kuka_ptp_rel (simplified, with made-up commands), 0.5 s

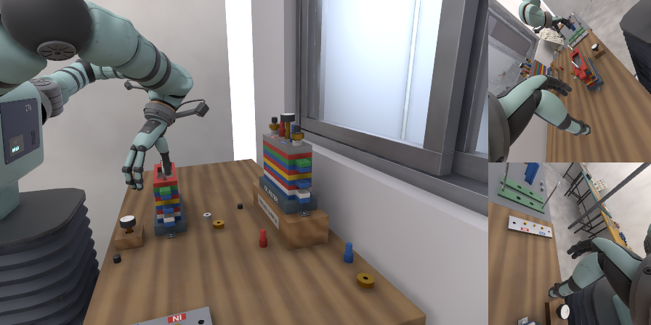R joints 114 59 -100 108 -109 133 -30, 405 -213 993, 0 2 -100, -69 -72 -1, 71, tips 13 -3 104, 20 81 105, 5 81 105. L joints 91 101 -74 120 -69 66 122, 413 260 1041, 0 0 -100, -31 95 0, 71, tips 13 2 104, 20 -81 105, 5 -81 105. Torso joints 215. Base. Camera 450 -800 1180, 23 93 -28, 97 -25 -5

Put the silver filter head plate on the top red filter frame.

R: PTP_REL {A1 -2.00, A2 15.96, A3 -14.10, A4 13.52, A5 -19.18, A6 -15.18, A7 -17.34}
R: GRIP(70.9)
L: GRIP(70.9)
